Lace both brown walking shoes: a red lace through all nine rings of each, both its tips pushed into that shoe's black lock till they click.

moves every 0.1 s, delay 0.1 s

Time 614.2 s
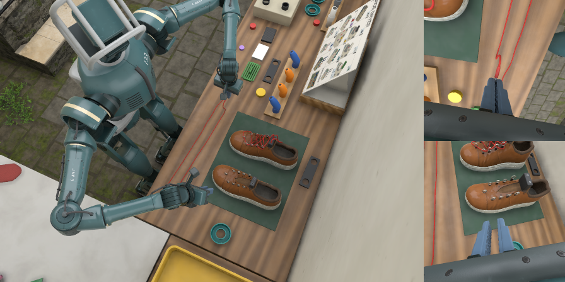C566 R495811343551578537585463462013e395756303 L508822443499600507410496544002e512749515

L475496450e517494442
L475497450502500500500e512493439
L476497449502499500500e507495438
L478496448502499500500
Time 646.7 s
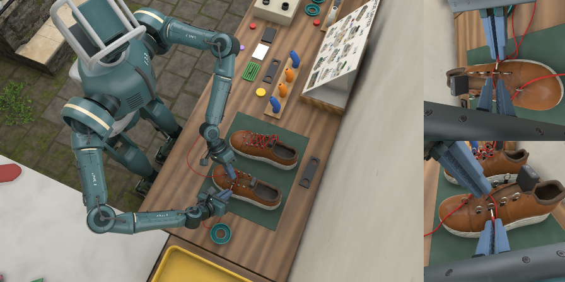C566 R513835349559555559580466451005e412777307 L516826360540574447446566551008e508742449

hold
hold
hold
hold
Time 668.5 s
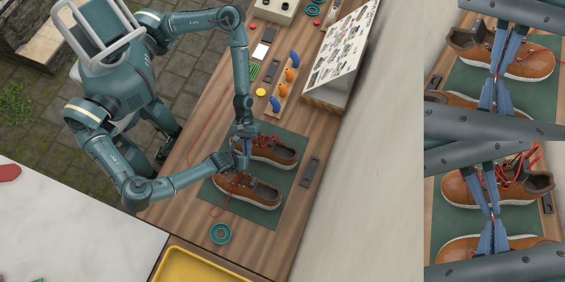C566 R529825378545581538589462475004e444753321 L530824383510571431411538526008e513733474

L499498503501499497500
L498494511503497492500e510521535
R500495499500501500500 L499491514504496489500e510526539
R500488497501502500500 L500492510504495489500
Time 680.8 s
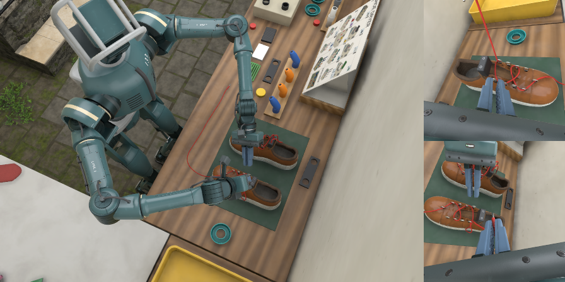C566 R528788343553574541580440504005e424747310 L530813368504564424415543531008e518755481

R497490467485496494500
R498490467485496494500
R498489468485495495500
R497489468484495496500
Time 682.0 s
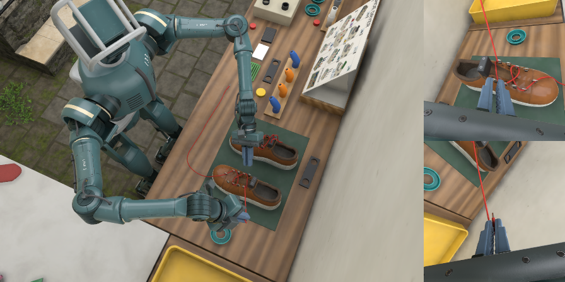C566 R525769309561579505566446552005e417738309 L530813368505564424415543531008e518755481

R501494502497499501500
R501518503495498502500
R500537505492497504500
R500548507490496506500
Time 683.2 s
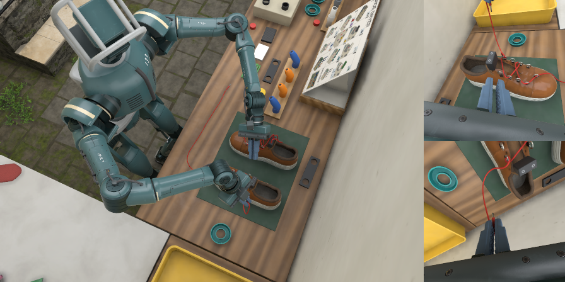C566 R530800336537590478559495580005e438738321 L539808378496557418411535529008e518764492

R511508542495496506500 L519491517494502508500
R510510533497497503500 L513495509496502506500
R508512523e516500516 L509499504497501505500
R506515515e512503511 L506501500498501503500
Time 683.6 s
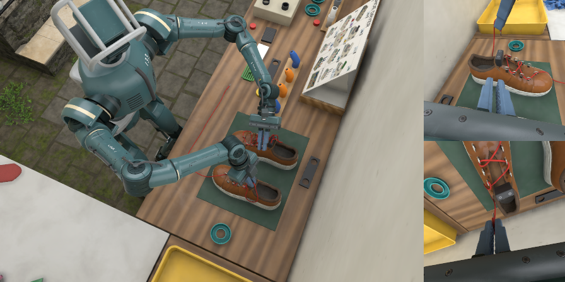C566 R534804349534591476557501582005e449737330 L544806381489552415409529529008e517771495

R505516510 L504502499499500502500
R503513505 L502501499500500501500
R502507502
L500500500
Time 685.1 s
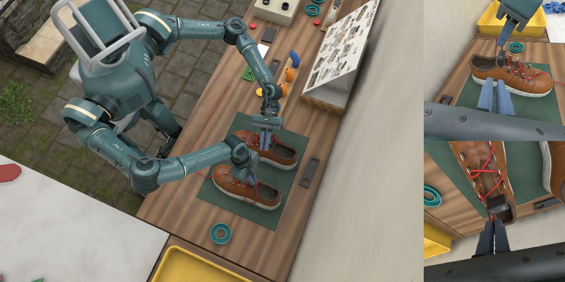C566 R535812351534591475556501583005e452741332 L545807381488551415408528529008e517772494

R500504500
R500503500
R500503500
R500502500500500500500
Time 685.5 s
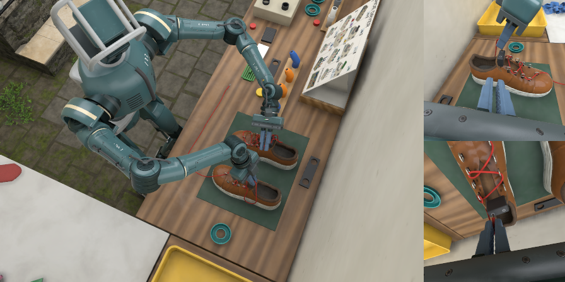C566 R535813351535591475557501583005e452741332 L545807381488551415408528529008e517772494

hold
hold
R500504500
R500507499
R500508499
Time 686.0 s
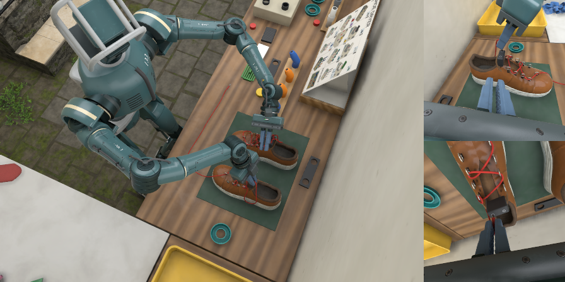C566 R535814351535590475556501583005e452742332 L545807381488551415408528529008e517772494

R500508500
R500510500
R500511499
R500510499
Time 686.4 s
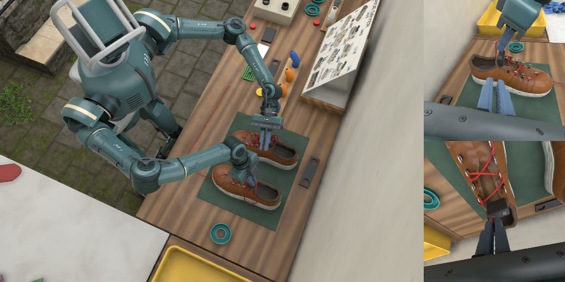C566 R535816351535590475557500583005e452743332 L545807381488551415408528529008e517772494

hold
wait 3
L502501499
hold
hold
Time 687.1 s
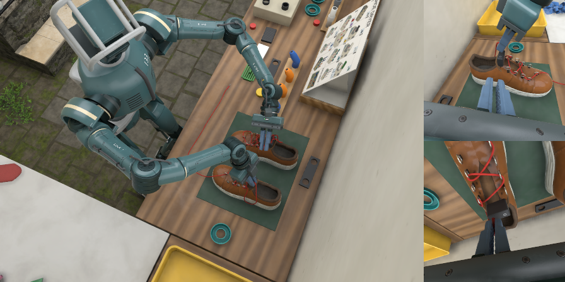C566 R535816351535590475556500583005e452743332 L545807381488551415408528529008e517772494

hold
R500505499
R500503499
R500500499 L501501500
R500498499
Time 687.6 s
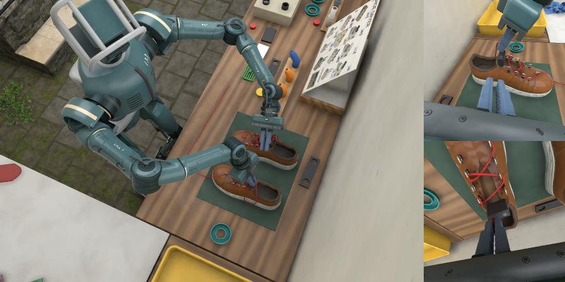C566 R535815351535591476556501583005e452743332 L546807381488551415408528529008e517772494

hold
R500498500
hold
hold
hold
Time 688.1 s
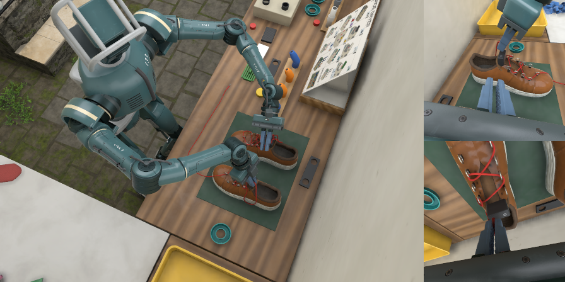C566 R535815351534591475557501582005e452743332 L546807381488551415408528529008e517772494

hold
L499500500
hold
L499499501
hold
L500500500
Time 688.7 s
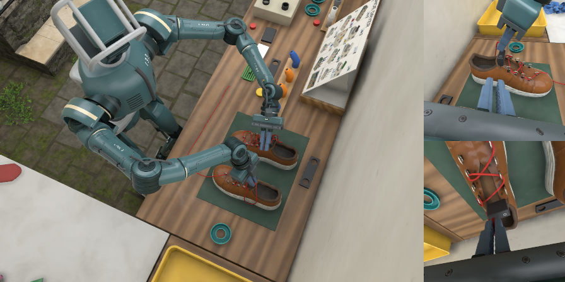C566 R535815351535591476556501583005e452742332 L546807381488551415408528529008e517772494

hold
hold
R500499500500500500510
R500499500500500500505
hold
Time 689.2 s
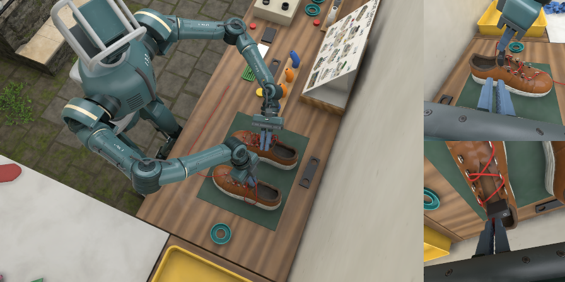C566 R535815351535591476556501583010e452742332 L545807381488551415408528529008e517772494

R499500500
R498500500500500500503 L500500500500500500505
R495498503
R490495507 L500499501
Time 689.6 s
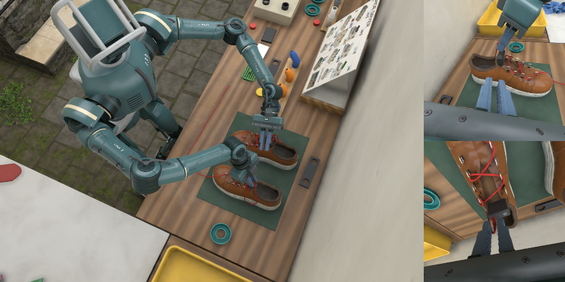C566 R534814352535591476556501583012e452742332 L545807381488551415408528529013e517772494

R485489511 L501496506
R482485513 L501492511
R481488511501501500500 L501493517
R482494505 L501497522501500500500
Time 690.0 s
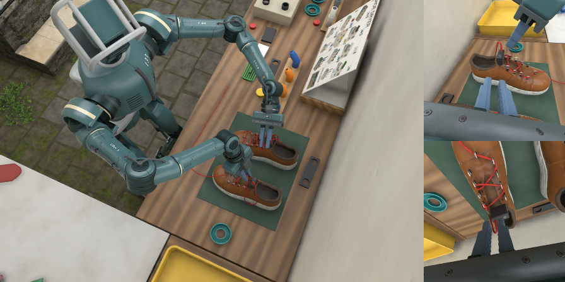C566 R527809357535591476557500582012e448737329 L546804386488551415408528529013e516771498

R483498500503503499500 L499500527503500500500
R483500498505505497500 L496500531505501499500
R483500497508507496500 L493501535508501498500
R483501496510509496500 L491503538509501498500
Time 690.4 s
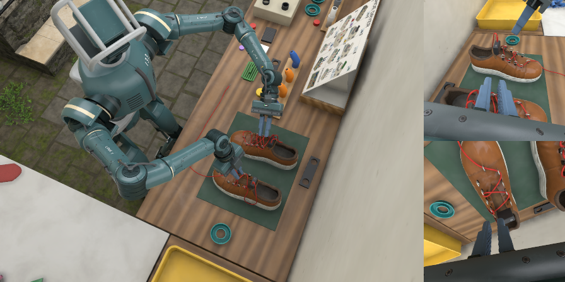C566 R520809356537591480562492578012e442737324 L544805399489557419409527532013e514768509

R484501495512511496500 L490503540510501498500
R485501494513512496500e478503483 L489503542512501498500e490482529
R486501493513512496500 L489502541512501497500
R486501493514512496500 L488503540512502497500
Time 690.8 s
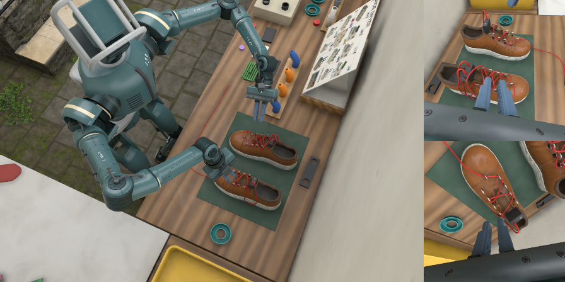C566 R513809354540591490573474563012e432738316 L540806416491570429410525537013e509761521

R487501494514512497500 L487505539513502498500
R488501494514512497500 L488504538513501498500
R488501494514512497500 L488503538512501497500
R488501494514512498500 L487504537512502497500
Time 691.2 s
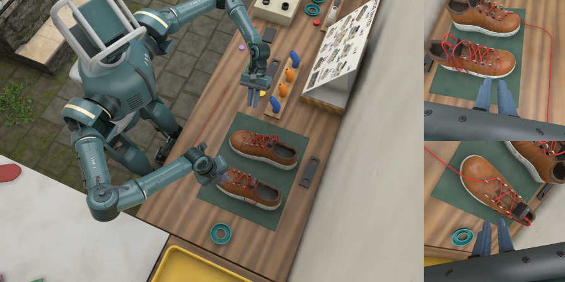C566 R507810351544590502581459542012e422743310 L534808433493582443412522543013e503758531

R489501494514512499500 L487505536513502498500
R490502494515511499500 L488505536513502498500
R490502494515511499500 L488505535512502498500
R491501494515511500500 L487505535512501498500
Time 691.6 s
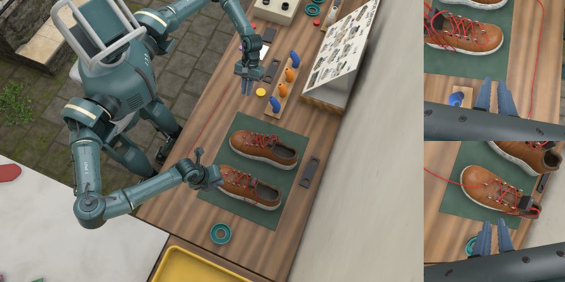C566 R503810348547587513586452517012e412747306 L529810449495591459414517548013e497757538

R491501495515511501500 L487506535513501498500
R491501494515512501500 L487507535513502498500
R491501494515511501500 L487507534512502498500
R491502495515511501500 L487507534512501498500
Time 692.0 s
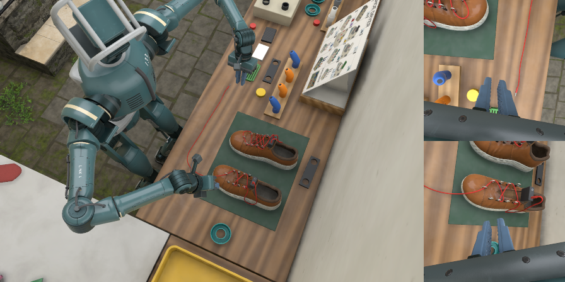C566 R499811346549584525587452491012e404751304 L523813464497597477416511553013e491757544

R492501495514510502500 L488508533512501499500
R493501496513509503500 L488510531511502499500
R494501496512508502500 L489511528510502499500
R495501497510507502500 L491511524508501499500
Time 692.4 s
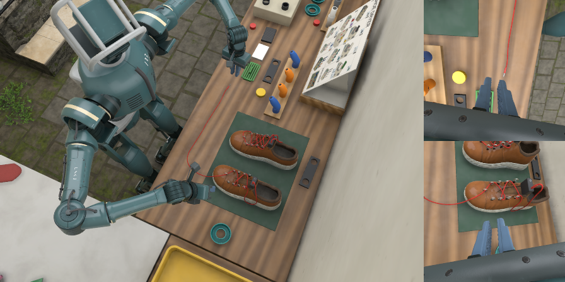C566 R496811344550580534586459470012e397754303 L518817477499600493417504555013e485758549

R496501497507505502500 L493512518506500499500
R498501498505503501500 L495514513504500500500
L497517508
L498520505501500500500
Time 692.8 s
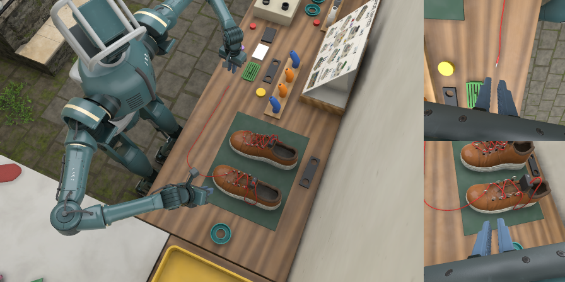C566 R495811343551578537585463462012e395755303 L516824483500600499417501556013e482759551

R500500501500500500500 L499527503
L500533502
R500500500 L500537502
L499536501
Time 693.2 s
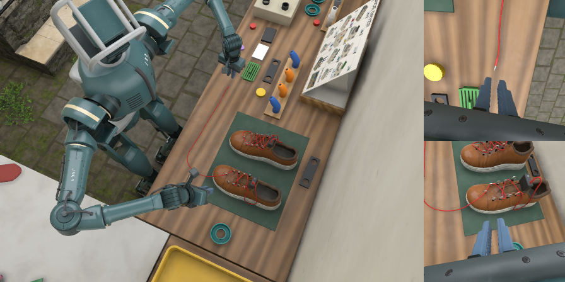C566 R495811343551578537585463462012e395755303 L516837484500600499417500556013e484761550

L499523501
hold
hold
hold
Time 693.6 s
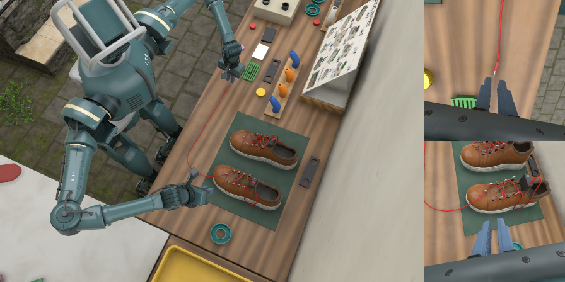C566 R495811343551578537585463462012e395755303 L515842484500600499417501556013e485762549

hold
hold
L501500499
hold
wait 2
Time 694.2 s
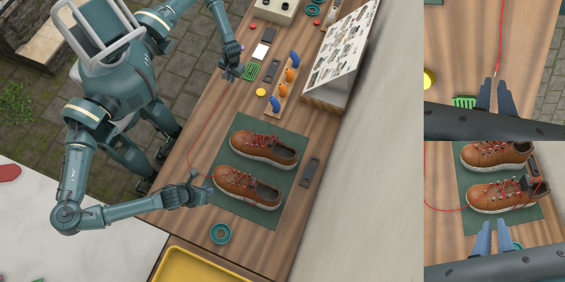C566 R495811343551578537585463462012e395755303 L516842484500600499417501556013e485762549

L500506501
L500512501e505499497
L500514501
L501512501
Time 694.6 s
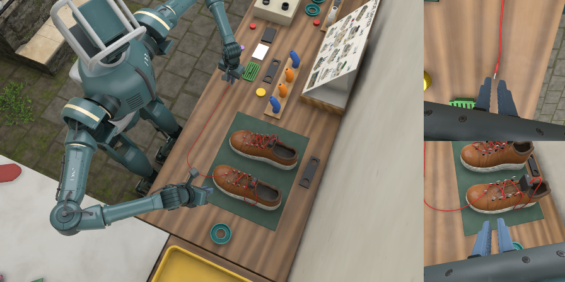C566 R495811343551578537585463462012e395755303 L516846484500600499417501556013e486762548

L499511501500499500500
L500509500
L500508500
L500506500
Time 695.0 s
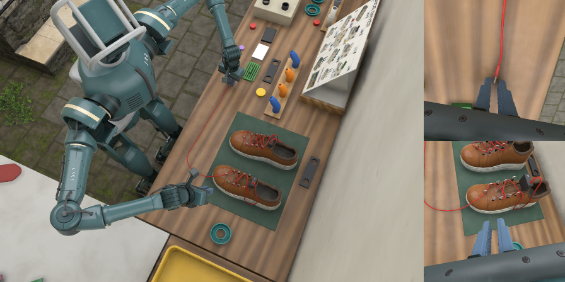C566 R495811343551578537585463462012e395755303 L516851485500600499416501555013e488763547

L500503500
hold
L500501500500500500487
hold
hold
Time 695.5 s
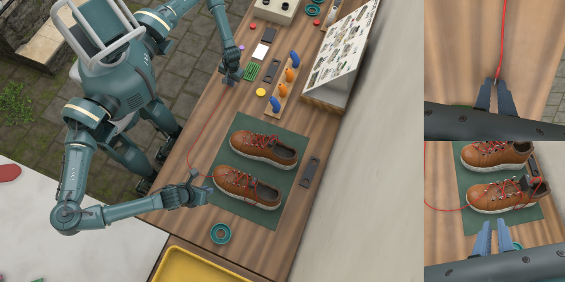C566 R495811343551578537585463462012e395755303 L516851484501600499416501555003e488763547

hold
hold
hold
L500491498
L500480496
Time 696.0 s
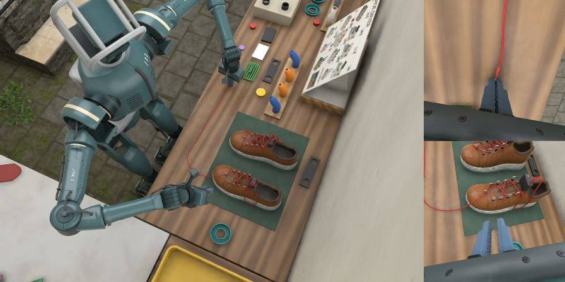C566 R495811343551578537585463462012e395755303 L516851484500600499416501555002e487763547

R499499499 L501469496500500499500
R497499497 L500464499499499498500
R494498492500500501500 L500457504498498496500
R490498488 L500451508497497493500
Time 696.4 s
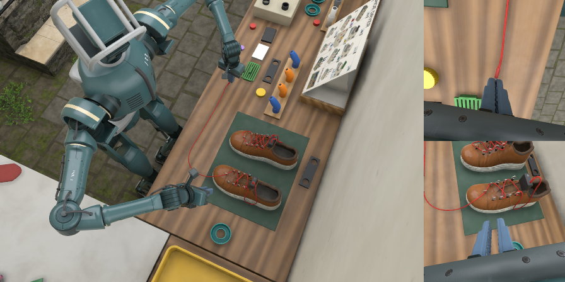C566 R493811342550578537585463462012e394755303 L516834484504600497416505554002e482761551

R487497484501500501500 L500447510496497490500
R485497482 L499445510495497489500e461504518
R484496480501500502500e482500501 L500444510494497488500e463509515
R484496479e483498502 L500444510494497488500e468511511
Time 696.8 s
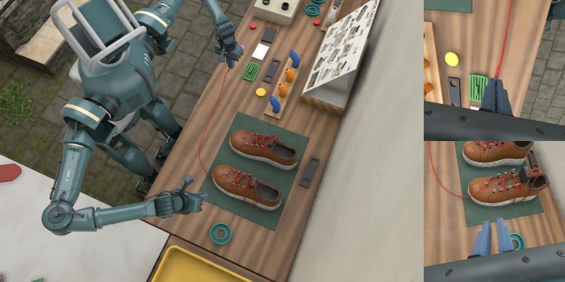C566 R487810334549578538586465461012e386756303 L516811489521597491416522549002e466762558

R485496480501500501500 L500444508493497488500e475509506
R485498482501500502500 L500444505493498488500e484509503
R487497483 L502444499493499489500
R489498485500500501500 L504446494492500489500
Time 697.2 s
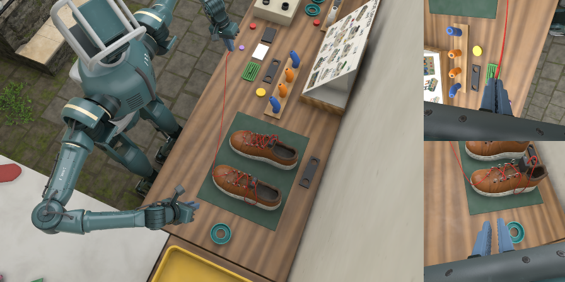C566 R481808327548579539586467461012e380757304 L515790491536592483419540544002e459765560

R490498486500500501500 L507446487491501489500
R490498487 L510445482491502488500
R490497487500500501500 L512445477490502488500
R490497488 L512447473489502488500
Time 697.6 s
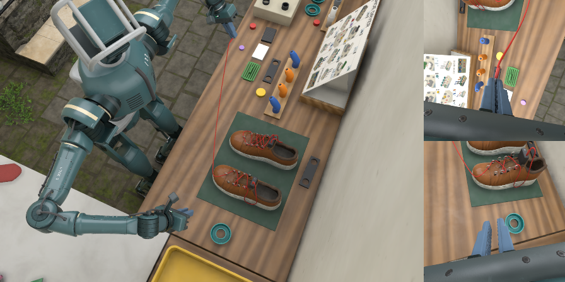C566 R476807320546579539587469461012e376757305 L519763484552580470429560538002e466761558

R491498488501500501500 L512449469489503488500
R491498488 L512450467490503489500
R491499488500500501500 L511452465490503490500
R491498488500500501500 L509455463490503491500e526476482
